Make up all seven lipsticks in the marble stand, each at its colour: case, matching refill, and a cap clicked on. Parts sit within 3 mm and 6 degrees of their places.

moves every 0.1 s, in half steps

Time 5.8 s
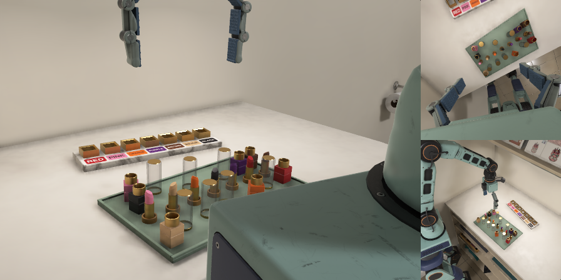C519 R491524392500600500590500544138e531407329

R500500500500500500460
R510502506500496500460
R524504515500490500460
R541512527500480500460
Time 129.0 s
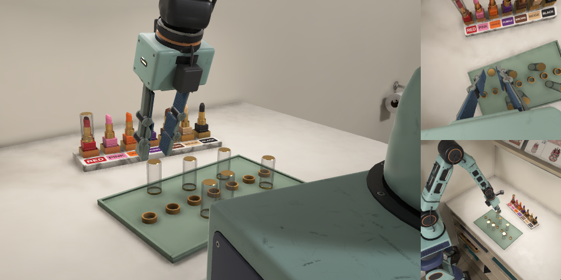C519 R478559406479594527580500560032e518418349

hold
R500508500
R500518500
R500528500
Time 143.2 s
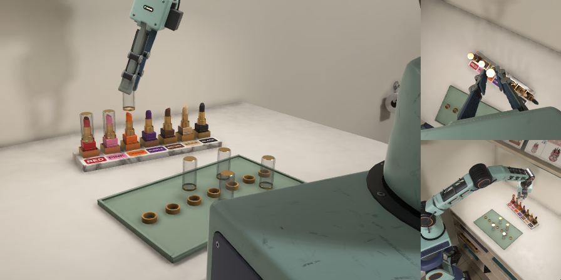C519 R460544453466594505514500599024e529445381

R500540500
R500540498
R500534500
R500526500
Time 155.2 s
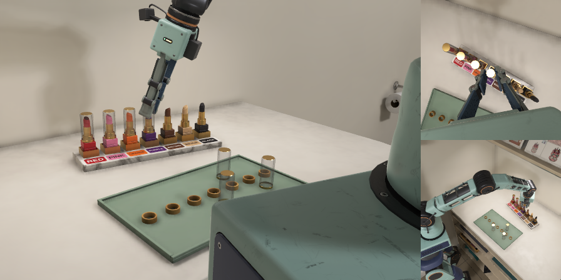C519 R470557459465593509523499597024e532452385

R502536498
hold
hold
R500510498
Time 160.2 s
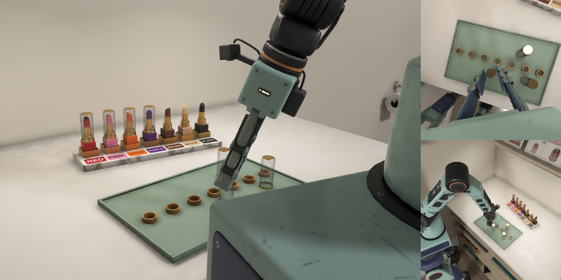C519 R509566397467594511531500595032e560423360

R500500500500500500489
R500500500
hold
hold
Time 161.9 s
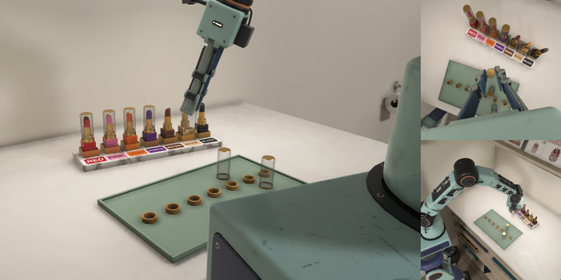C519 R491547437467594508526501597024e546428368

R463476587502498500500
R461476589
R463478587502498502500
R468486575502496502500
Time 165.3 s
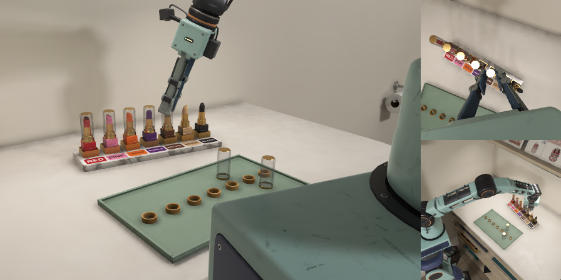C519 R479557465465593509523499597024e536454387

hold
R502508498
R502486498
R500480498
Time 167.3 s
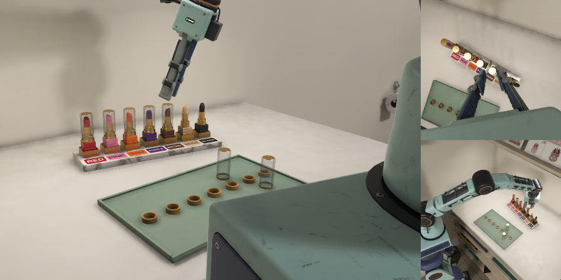C519 R480546463466594508523500597029e537448384

R535460451500504500500
R550494431500504498503
R556516422498504500500
R554524422498504500500
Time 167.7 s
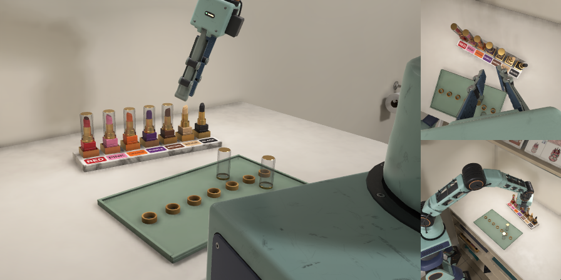C519 R491545448466594510527500596032e544435374

R556528424498504500500
R554530424498504500500
R552534426498504500500
R550538429498504498500
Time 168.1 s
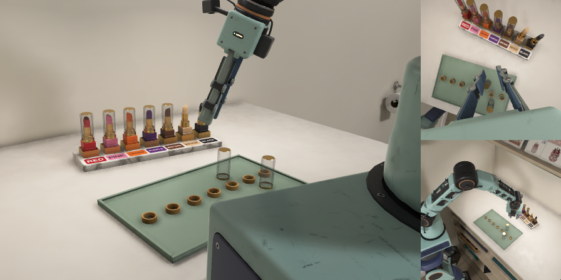C519 R503552432467594511530500595032e552427366

R542536439
R531532455500502500500
R519524475
R510516488
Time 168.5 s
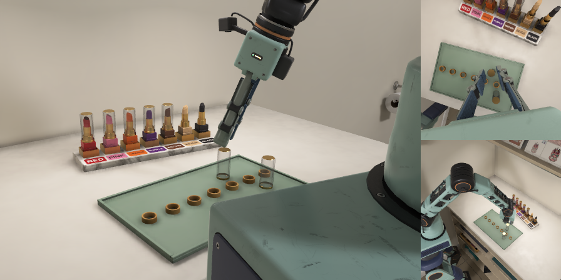C519 R509558424467594512531499595032e557426364

hold
hold
hold
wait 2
R500508500
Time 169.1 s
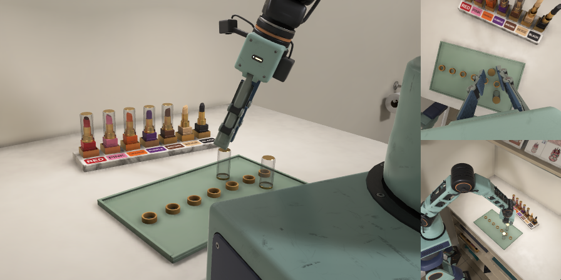C519 R509559423467594511531500595032e557426364

R500518500
R500528500
R500532502
R500524502
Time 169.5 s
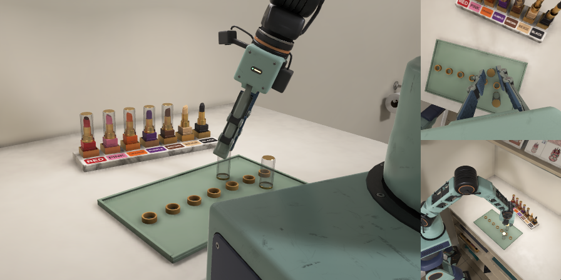C519 R509564423467594511531500595032e558429368

R500514500
hold
hold
R500502500500500500489
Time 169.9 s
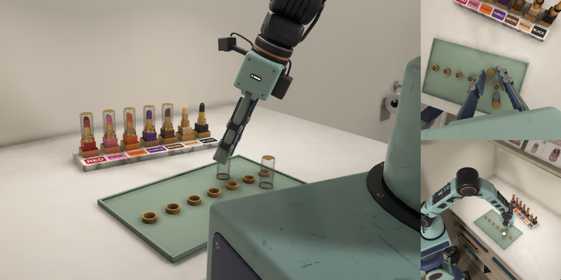C519 R509566423467594511531500595032e558431369

hold
hold
hold
hold
hold
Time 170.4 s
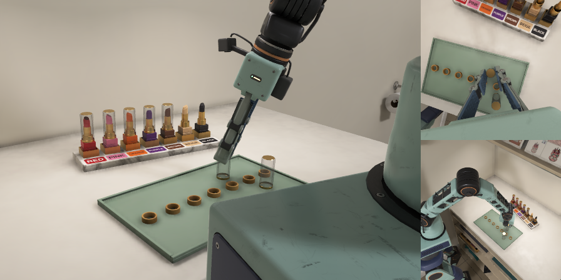C519 R509567423467594511531500595024e558431369

R492482514
R485466532500498500500
R478456555
R470452571500496500500
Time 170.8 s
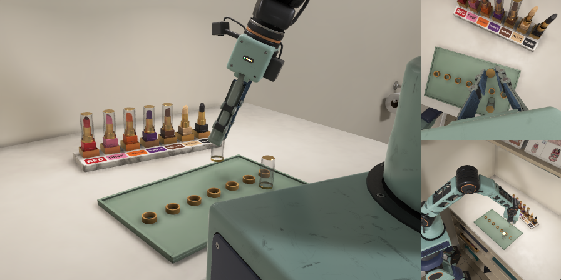C519 R505559432467594511530500595024e555430369

R464450581500494500500
R466454581500496500500
R466456583500496500500
R464458585502496500500
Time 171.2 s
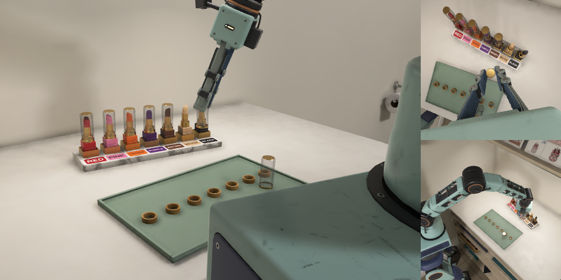C519 R497549450467594508526501597024e549435374

R464460585502496500500
R464462585502496500500
R468472573
R476482559502498502500
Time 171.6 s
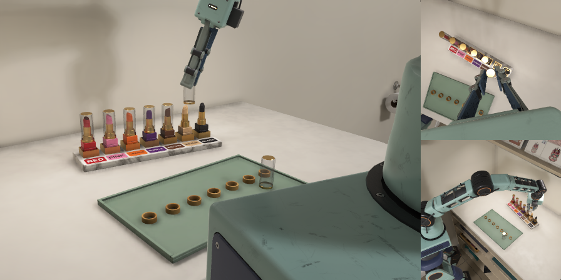C519 R490542467467594507523501597024e542446382

R485494536
R493502520
hold
hold
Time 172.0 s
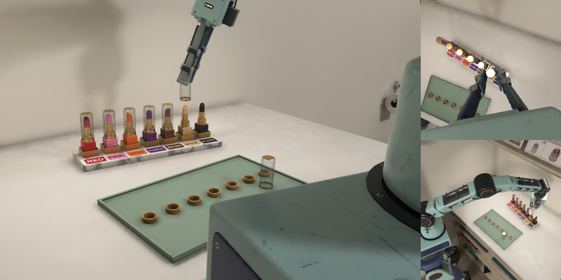C519 R489542470466594508523500597024e540451385

hold
hold
hold
R500508502
R500518502
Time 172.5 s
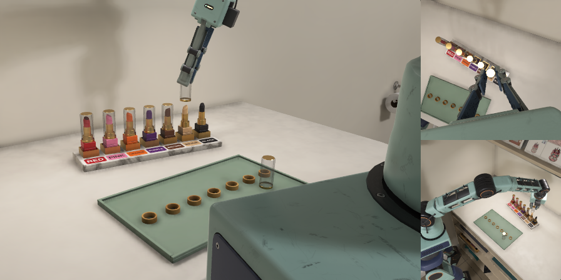C519 R489543471466594508523500597024e540451385

R500532500
R500540500
R500540500
R500536500
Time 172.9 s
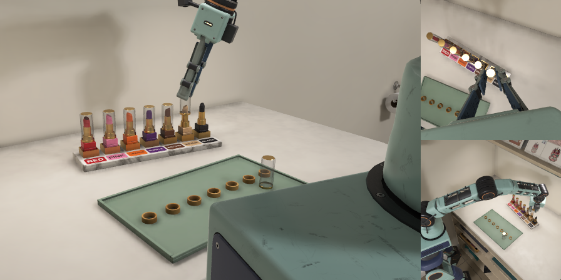C519 R489551471466594508523500597024e540454387

R500528500
R500520500
R500518498
R500516498500500500490
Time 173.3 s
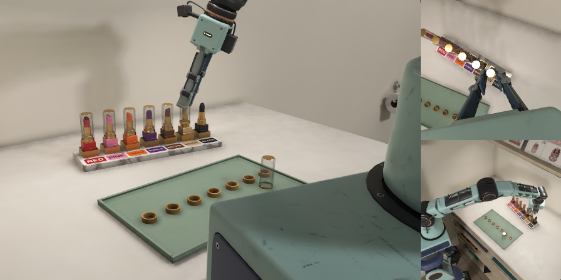C519 R489556470466594508523500597024e540457388

R502510500
R502504502
R500502500
hold
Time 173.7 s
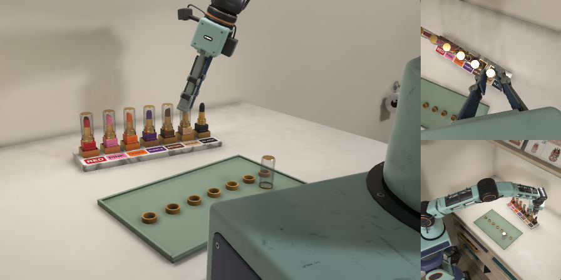C519 R489557471466594508523500597024e540457388

hold
hold
R500510502
R500520502
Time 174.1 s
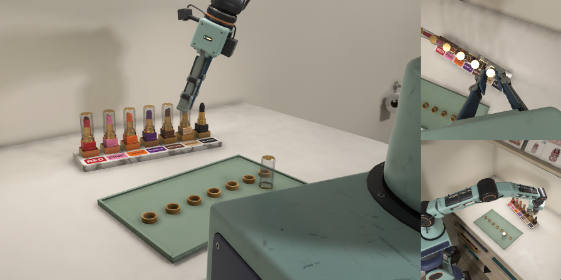C519 R489557471466594508523500597024e540458389

R500530500
R500538500
R500538500
hold
R502538498
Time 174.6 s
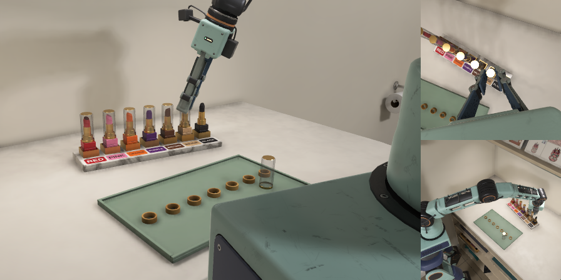C519 R489557471465593509523500597024e540459389

hold
R502534498
R500510500
R500486500
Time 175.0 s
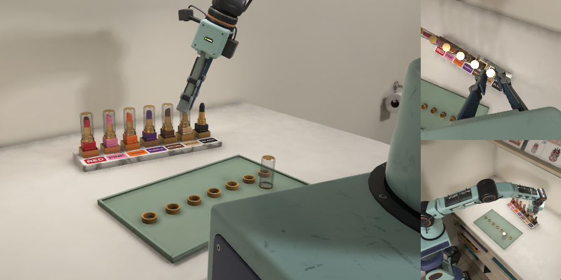C519 R489557471465593509523500597024e540458389

R500482498
hold
hold
hold
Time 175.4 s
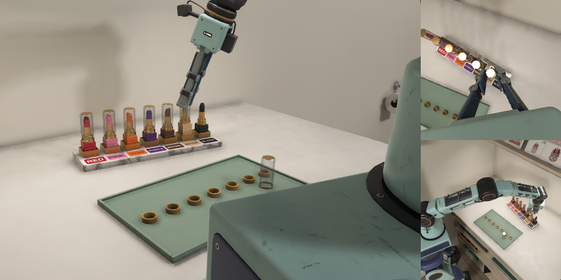C519 R488555471466594508523500597024e540456388

R502500500
hold
hold
hold
R500504498
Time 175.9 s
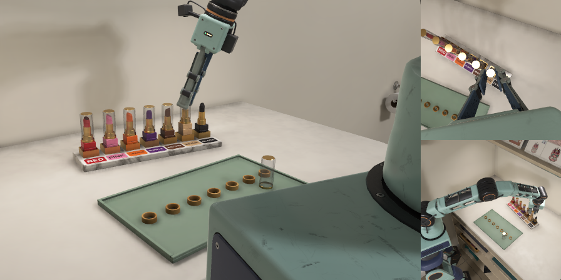C519 R489555471466594508523500597024e540456388

R500510498
R500512498
R500508498
R500506500
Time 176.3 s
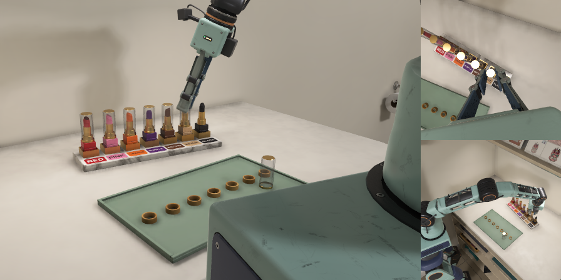C519 R489557470466594508523500597024e540457388

R500504500500500498510
R500502500500500498505
R500502500500500500500
hold
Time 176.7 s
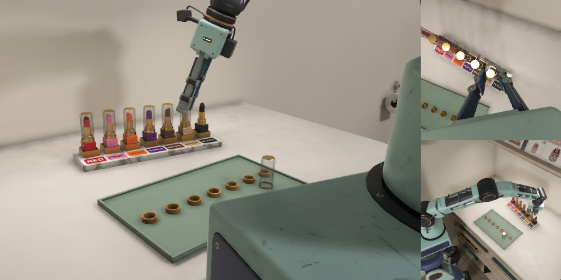C519 R489557470466594508523500597029e540457388

R500494500
R500474500
R502450498
R510430486
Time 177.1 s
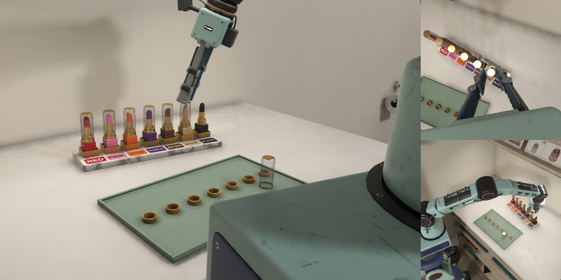C519 R489550470466594508523500597029e540454387

R521428469500502500500
R538454445
R554488424498504500503
R560508416
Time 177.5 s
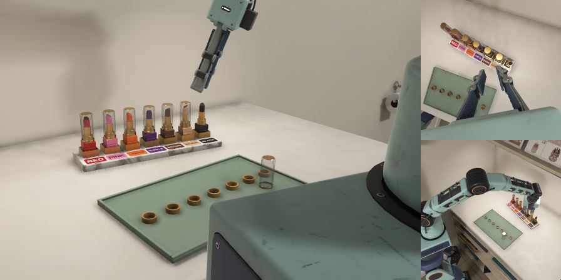C519 R498542457466594509525499597032e547439378

R562516414498504500500
R562522414
R558524416498502500500
R560530416498504500500
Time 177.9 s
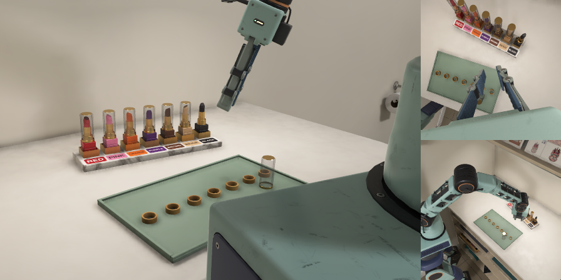C519 R512547439467594510528499596032e556428367

R558532416498504500500
R558534416
R556536420498502498500
R546534435498504498500
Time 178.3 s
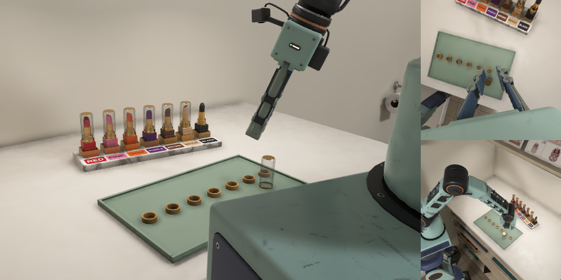C519 R523554423467594511530499595032e564423359

R535530451
R521522469
R510516486
R504508496
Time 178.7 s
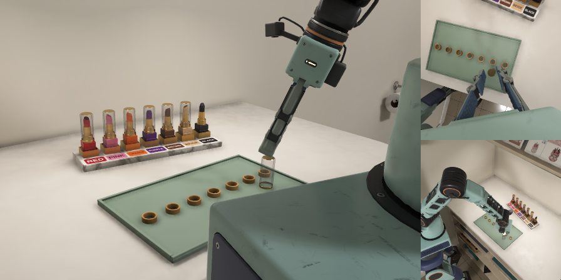C519 R528559415467594511531500595032e568423357

hold
hold
hold
hold
R500508500
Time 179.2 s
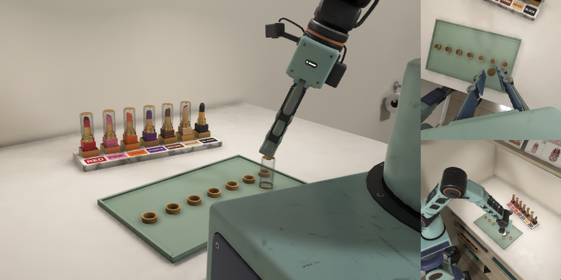C519 R528559416468594511531500595032e568423357

R500518500
R500528500
R500530500
R500524500
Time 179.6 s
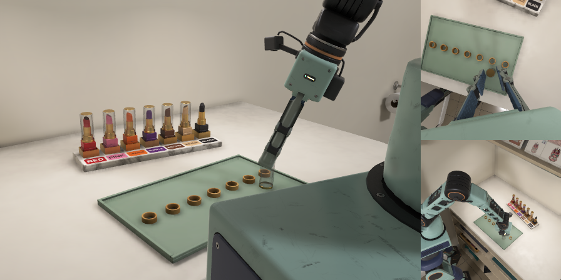C519 R528565416468594511531500595032e569427361

R500514498
R500506500
R500504500
hold
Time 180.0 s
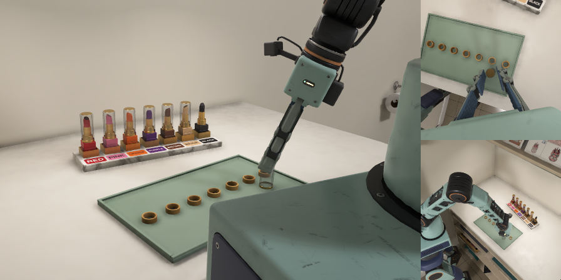C519 R528566416468594511531500595032e569428362

hold
R500498500500500500489
hold
R500500500
hold
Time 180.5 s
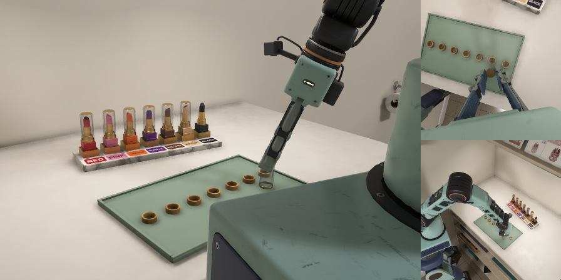C519 R528566415468594511531500595024e569428362

hold
hold
R492482514
R483464533
R472454557500498500500
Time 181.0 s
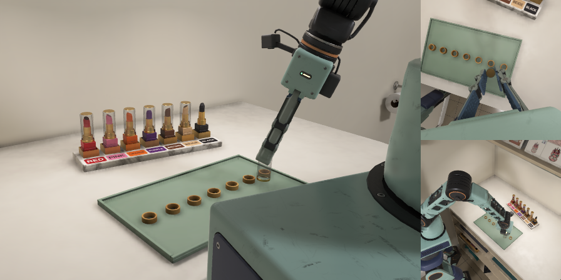C519 R526562419468594511531500595024e567426361

R462452577500496500500
R459454587500496500500
R457460589500496500500
R457462591502496502500
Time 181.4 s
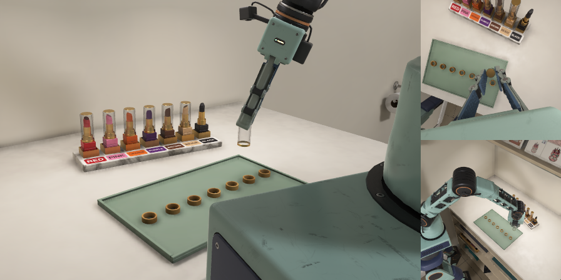C519 R518552437468594509528501596024e560429367

R457464591
R457466591502498500500
R455468591502496500500
R453472593
